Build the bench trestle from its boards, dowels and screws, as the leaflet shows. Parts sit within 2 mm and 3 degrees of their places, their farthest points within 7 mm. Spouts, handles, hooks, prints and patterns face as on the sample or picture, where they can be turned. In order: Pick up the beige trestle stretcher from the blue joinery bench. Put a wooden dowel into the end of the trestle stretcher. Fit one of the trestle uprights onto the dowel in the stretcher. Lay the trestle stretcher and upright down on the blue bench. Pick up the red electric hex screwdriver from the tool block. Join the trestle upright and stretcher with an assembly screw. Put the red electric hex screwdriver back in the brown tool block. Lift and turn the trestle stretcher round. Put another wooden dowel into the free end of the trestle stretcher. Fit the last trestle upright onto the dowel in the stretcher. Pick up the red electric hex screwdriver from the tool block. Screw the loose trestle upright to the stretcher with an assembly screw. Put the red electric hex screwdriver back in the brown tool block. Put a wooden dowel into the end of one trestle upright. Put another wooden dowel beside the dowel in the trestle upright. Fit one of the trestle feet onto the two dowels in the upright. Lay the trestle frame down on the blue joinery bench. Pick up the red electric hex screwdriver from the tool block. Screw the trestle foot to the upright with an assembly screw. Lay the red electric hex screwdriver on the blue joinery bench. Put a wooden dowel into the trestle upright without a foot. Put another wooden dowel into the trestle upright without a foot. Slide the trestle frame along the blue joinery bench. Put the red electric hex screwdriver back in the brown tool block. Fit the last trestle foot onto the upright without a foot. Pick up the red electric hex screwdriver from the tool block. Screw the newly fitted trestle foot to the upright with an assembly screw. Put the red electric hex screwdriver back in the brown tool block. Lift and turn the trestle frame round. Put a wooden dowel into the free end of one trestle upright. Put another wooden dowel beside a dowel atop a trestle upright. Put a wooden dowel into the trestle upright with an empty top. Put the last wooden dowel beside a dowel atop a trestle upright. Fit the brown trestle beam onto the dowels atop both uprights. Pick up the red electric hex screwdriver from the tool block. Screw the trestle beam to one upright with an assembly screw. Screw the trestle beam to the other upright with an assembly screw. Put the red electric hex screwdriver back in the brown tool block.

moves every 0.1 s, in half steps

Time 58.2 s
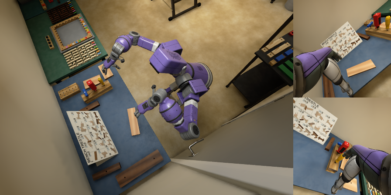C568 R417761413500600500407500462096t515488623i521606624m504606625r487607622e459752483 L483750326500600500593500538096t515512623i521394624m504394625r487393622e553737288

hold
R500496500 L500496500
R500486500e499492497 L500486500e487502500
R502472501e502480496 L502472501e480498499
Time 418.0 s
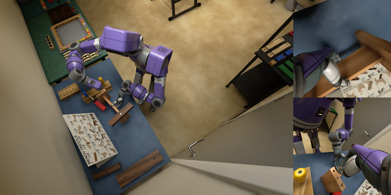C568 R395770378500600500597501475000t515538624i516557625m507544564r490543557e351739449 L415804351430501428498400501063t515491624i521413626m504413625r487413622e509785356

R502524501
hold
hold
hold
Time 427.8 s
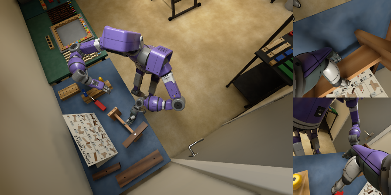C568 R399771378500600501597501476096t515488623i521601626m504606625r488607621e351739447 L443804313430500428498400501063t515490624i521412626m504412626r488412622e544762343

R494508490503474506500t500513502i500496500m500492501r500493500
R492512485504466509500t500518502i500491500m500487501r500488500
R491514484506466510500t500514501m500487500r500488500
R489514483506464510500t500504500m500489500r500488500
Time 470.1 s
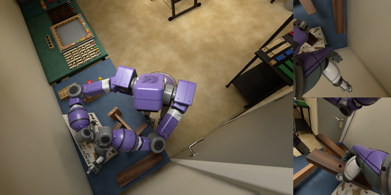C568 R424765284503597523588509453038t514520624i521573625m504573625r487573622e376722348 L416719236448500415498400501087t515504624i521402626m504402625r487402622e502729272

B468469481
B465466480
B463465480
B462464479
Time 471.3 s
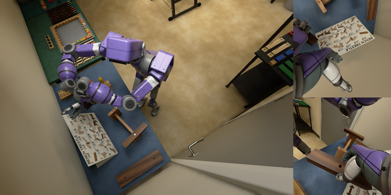C568 R387764357507597522578508438038t514520624i521573625m504573625r487573622e351722431 L371719310434500425498400501087t515504624i521402626m504402625r487402622e460729333

B476476486
B480480488
B484484491
B487488493
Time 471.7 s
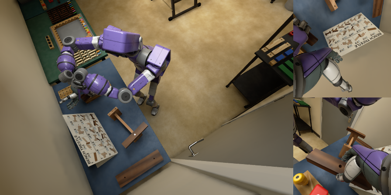C568 R381764374508597522576508435038t514520624i521573625m504573625r487573622e347722448 L363719328431500428498400501087t515504624i521402626m504402625r487402622e453729345

B492492496
hold
hold
hold
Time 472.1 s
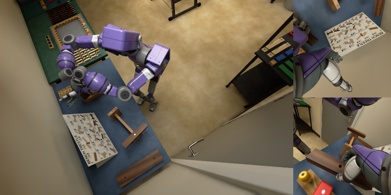C568 R380764376508597522575508435038t514520624i521573625m504573625r487573622e347722451 L362719330431500428498400501087t515504624i521402626m504402625r487402622e451729348

hold
hold
L505482498e505482491
L514462491e512458482
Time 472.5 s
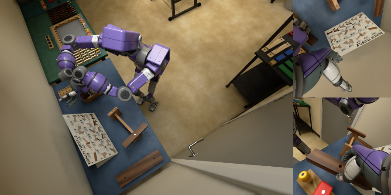C568 R380764376508597522575508435038t514520624i521573625m504573625r487573622e347722451 L362717330430500428498400501087t515504624i521402626m504402625r487402622e452728348

L524440485e524430472
L529424484e531414471
L533414481e535406476
L534412482e539404482
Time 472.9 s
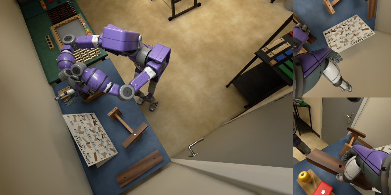C568 R380765376508597522575508435038t514520624i521573625m504573625r487573622e347722451 L369700326431500428498400501087t515504624i521402626m504402625r487402622e458711342

L532416483e539410491
Rt504534489m500490497 L529424484e536418496
L523442487e525438504
L514460491e516464504
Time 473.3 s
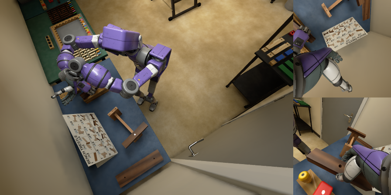C568 R380764376508597522575508435038t515520624i521573625m504573625r487573621e347722451 L374686323431500428498400501087t515504624i521402626m504402625r487402622e465694341

L506478497
hold
hold
hold
hold
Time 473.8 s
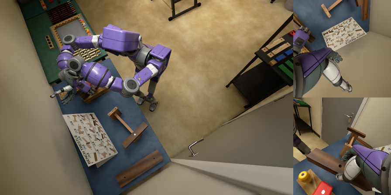C568 R380764376508597522575508435038t516520624i521573625m504573625r487573621e347723451 L375684323430500428498400501087t515504624i521402626m504402625r487402622e466692342

L500500500
R507500490t501534489r501495499
R521502477
R536504458500498500500
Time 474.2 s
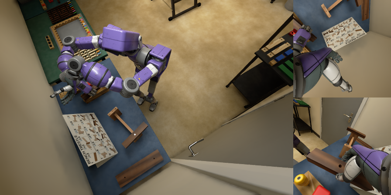C568 R382765374508597522575508435038t515520624i521573625m504573625r488573621e347723449 L375684323430500428498400501087t515504624i521402626m504402625r487402622e466692342

R550506440500494500500
R562506426500494500500
R567508420500494500500
R568508418500494500500e524500404
